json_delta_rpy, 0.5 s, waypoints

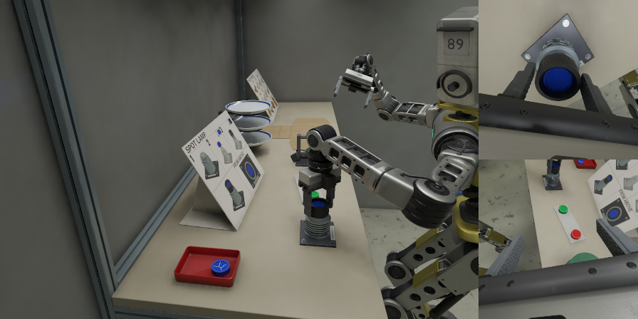R 399 -89 291, 3 84 -54, 92 19 35, 110. L 376 405 92, 0 0 -100, -56 -83 0, 68. Base. Camera 163 1233 602, 45 -80 -39, -88 -47 -5

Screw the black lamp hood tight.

{"right": {"position": {"x": 0.2, "y": 0.0, "z": -0.1}}, "left": {"position": {"x": 0.1, "y": 0.5, "z": 0.3}, "rotation": {"roll": 0.3, "pitch": 0.2, "yaw": 64.1}}, "base": {"forward": -0.2, "left": 0.0, "turn_left": 0.0}}
